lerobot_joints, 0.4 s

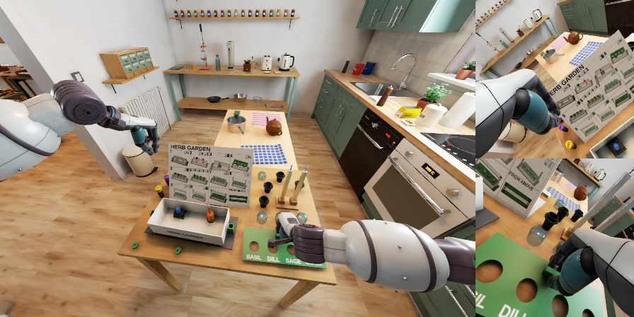R joints 74 55 -101 132 13 -76 92, 479 -139 34, -1 0 -100, 100 2 -1, 8, tips 22 42 153, 34 70 155, 9 71 154. L joints 54 78 -30 122 70 -70 27, 603 396 344, 0 1 -100, -98 20 0, 0, tips 20 -49 152, 26 -65 155, 9 -54 86. Torso joints 530. Base. Camera 161 10 714, 75 9 -65, 12 -99 0
{"right_j1.pos": 73.9, "right_j2.pos": 54.7, "right_j3.pos": -100.6, "right_j4.pos": 132.4, "right_j5.pos": 13.5, "right_j6.pos": -75.5, "right_j7.pos": 92.0, "right_grip.pos": 6, "right_thumb_x.pos": 21.6, "right_thumb_y.pos": 42.4, "right_thumb_z.pos": 152.9, "right_index_x.pos": 33.9, "right_index_y.pos": 70.2, "right_index_z.pos": 154.5, "right_middle_x.pos": 9.2, "right_middle_y.pos": 70.8, "right_middle_z.pos": 154.1, "left_j1.pos": 54.2, "left_j2.pos": 78.1, "left_j3.pos": -30.0, "left_j4.pos": 121.6, "left_j5.pos": 70.2, "left_j6.pos": -69.7, "left_j7.pos": 27.3, "left_grip.pos": 0, "left_thumb_x.pos": 19.5, "left_thumb_y.pos": -48.8, "left_thumb_z.pos": 152.3, "left_index_x.pos": 26.0, "left_index_y.pos": -64.9, "left_index_z.pos": 154.6, "left_middle_x.pos": 8.6, "left_middle_y.pos": -54.4, "left_middle_z.pos": 85.6, "t1.pos": 529.5, "forward.pos": 0.0, "left.pos": 0.0, "turn_left.pos": 0.0}

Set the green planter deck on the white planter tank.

{"right_j1.pos": 75.1, "right_j2.pos": 55.2, "right_j3.pos": -99.2, "right_j4.pos": 134.2, "right_j5.pos": 15.7, "right_j6.pos": -77.1, "right_j7.pos": 91.1, "right_grip.pos": 0, "right_thumb_x.pos": 27.6, "right_thumb_y.pos": 86.4, "right_thumb_z.pos": 130.9, "right_index_x.pos": 29.2, "right_index_y.pos": 46.3, "right_index_z.pos": 144.5, "right_middle_x.pos": 6.6, "right_middle_y.pos": 50.8, "right_middle_z.pos": 143.1, "left_j1.pos": 54.1, "left_j2.pos": 78.2, "left_j3.pos": -30.0, "left_j4.pos": 121.6, "left_j5.pos": 70.2, "left_j6.pos": -69.7, "left_j7.pos": 27.3, "left_grip.pos": 0, "left_thumb_x.pos": 21.3, "left_thumb_y.pos": -51.9, "left_thumb_z.pos": 152.2, "left_index_x.pos": 26.1, "left_index_y.pos": -63.3, "left_index_z.pos": 154.1, "left_middle_x.pos": 8.5, "left_middle_y.pos": -54.3, "left_middle_z.pos": 86.0, "t1.pos": 529.6, "forward.pos": 0.0, "left.pos": 0.0, "turn_left.pos": 0.0}
